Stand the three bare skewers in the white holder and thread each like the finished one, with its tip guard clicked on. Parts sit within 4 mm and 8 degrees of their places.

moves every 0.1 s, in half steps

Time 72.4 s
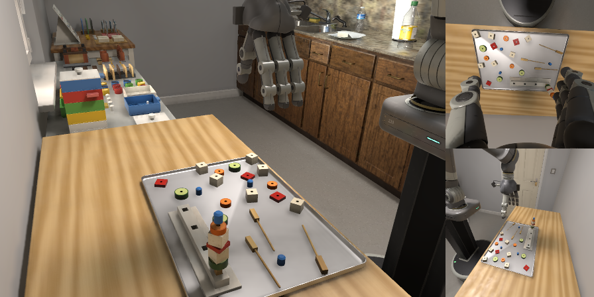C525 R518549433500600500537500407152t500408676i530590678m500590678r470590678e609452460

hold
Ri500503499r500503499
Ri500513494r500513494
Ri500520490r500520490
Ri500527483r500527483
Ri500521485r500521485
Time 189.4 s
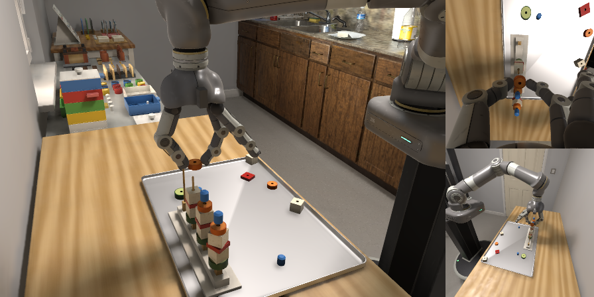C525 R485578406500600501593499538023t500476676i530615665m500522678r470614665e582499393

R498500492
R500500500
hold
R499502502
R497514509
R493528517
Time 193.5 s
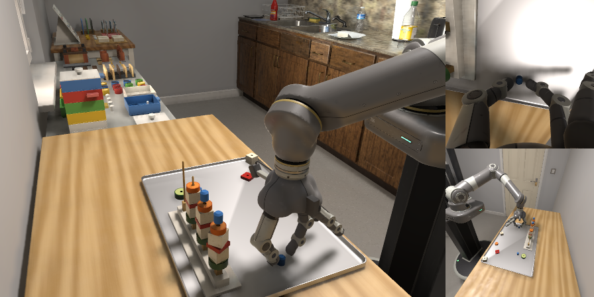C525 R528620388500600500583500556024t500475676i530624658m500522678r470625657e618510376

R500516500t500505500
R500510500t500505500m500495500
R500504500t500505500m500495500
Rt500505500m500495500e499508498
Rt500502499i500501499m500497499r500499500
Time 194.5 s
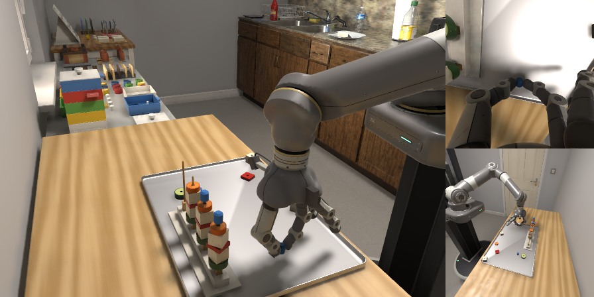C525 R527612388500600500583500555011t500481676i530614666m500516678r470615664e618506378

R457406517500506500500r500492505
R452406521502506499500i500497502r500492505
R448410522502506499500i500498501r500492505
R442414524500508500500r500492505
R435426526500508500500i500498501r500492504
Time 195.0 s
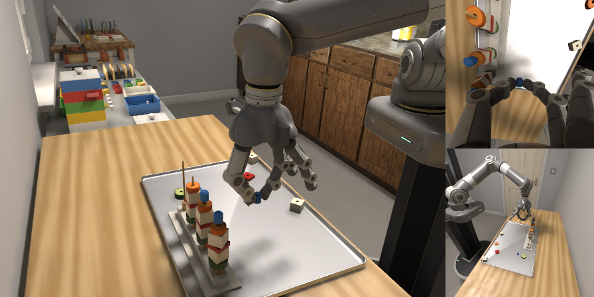C525 R514587394500600500587500550011t500481676i530608670m500516678r470603672e609495385

R424438532500510500500i500496503r500492504
R414460535500512500500
R407480539500512500500
R415496537498512501500i500502499r500498501
R430508530498510501500
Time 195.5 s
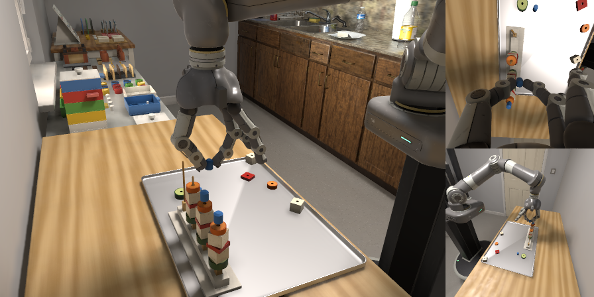C525 R490577404501600500592499540011t500481676i530605672m500516678r470595676e587496392

R457508517
R485506505
hold
hold
R499502502
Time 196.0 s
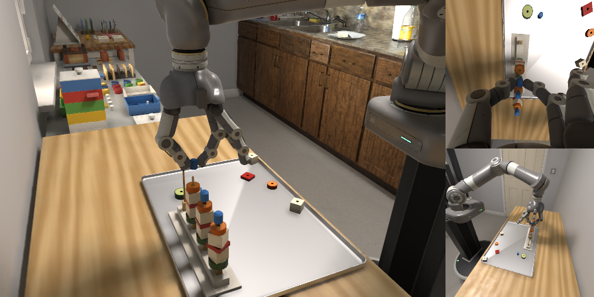C525 R485578406500600500592500538011t500481676i530606672m500516678r470595676e582498393

R498512507t500512496i500505497m500482493r500504498e498512492
R497524509501502502500t500520491m500471485r500506497e495518491
R497524505t500524488i500503498m500464480r500503499e496512495
R499518504500500500500r500499500e495508497
R501514502t500523489i500499501r500496502
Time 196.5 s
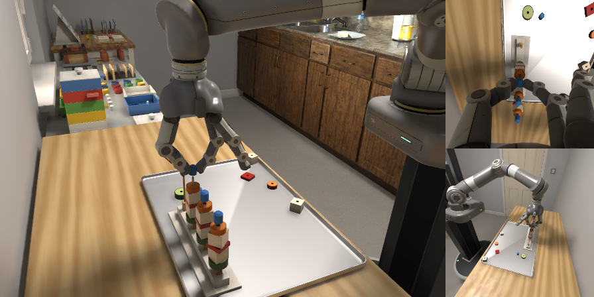C525 R484583407500600500593500538009t500483675i530610669m500515678r470599675e581501392

R500516500
R500514500i500498501r500498501
R500514500
R500514500i500499501
R500514500i500496502r500499500
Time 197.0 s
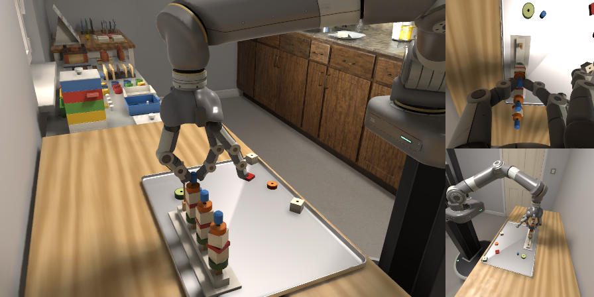C525 R484587407500600500593500538009t500483675i530608670m500515678r470595676e580503391

hold
R500508500
Ri500497502
Rt500522490i500496502
Rt500517493i500497501m500472487
R500504500t500506498i500501499m500490497
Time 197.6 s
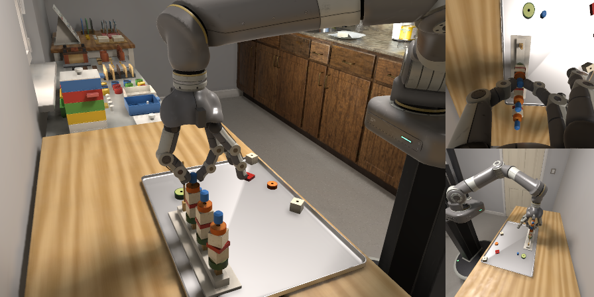C525 R484587407499600500593500538009t500483675i530600674m500515678r470594676e580503391

R502500499t500499500i500504498m500501500
R500500500t500498500m500502500
Rt500497500m500502500
Rt500496500m500503500
Rt500495500i500510494m500504500r500514493
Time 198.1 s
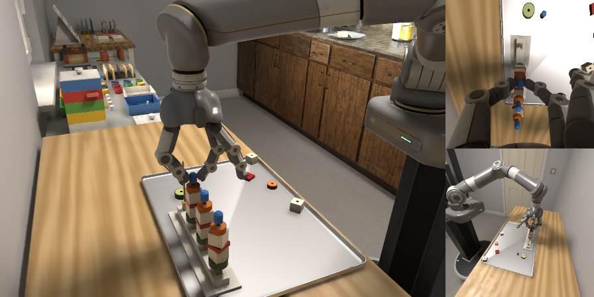C525 R484587407500600500593500538016t500480675i530604672m500519678r470594676e580503391

Rt500499500i500514491m500501500r500520489
R499482504500498500500t500492500i500515489m500508500
R497458511500496500500t500488500i500510491m500511500r500515490
R490448536500488500500i500507493r500512491
R481458567500478500500m500506500r500509493
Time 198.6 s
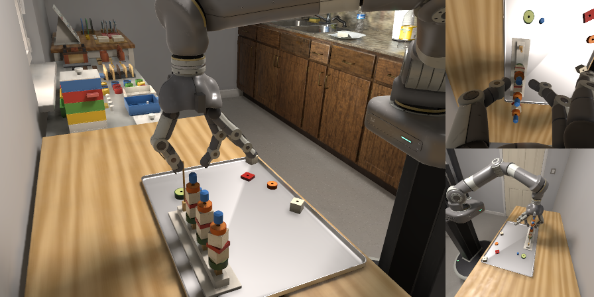C525 R483580411500600500591500542038t500468676i530619662m500530678r470620661e580498394

R474482585499472498500
R475506589499470498500i500505496r500502498
R478536578500472500500r500501499
R483564562501478502500i500505496
R486580550501482502500i500504496
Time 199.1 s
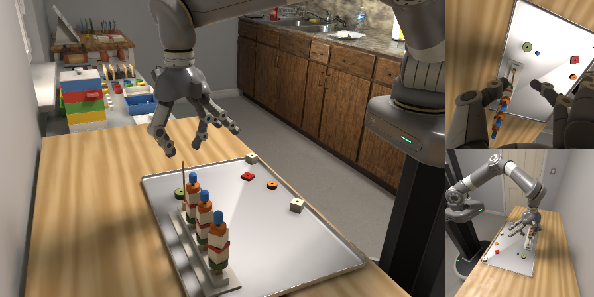C525 R477585433500600500577500564043t500465675i530622659m500532678r470624657e569495405

R487584546500486500500i500502498e462538505
R487588546500486500500
R486588544501486502500
R489576539501488502500
R493558531501490502500
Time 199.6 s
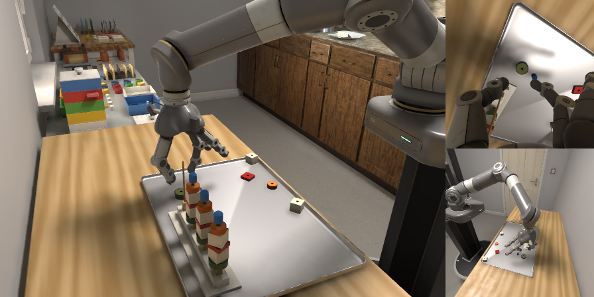C525 R473608445501600500567500574044t500465675i530624657m500532678r470625657e558505408

R495536518501494502500
R497514505
hold
hold
R501502502
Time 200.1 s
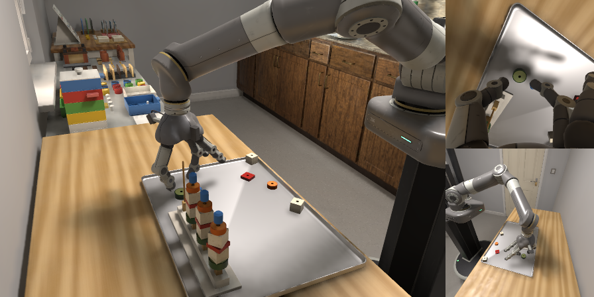C525 R472613447500600500565500576044t500465675i530624657m500532678r470625657e556507409

R501518502
R500534500
R500534500
R500524500t500503501m500495500
R502518499t500504501
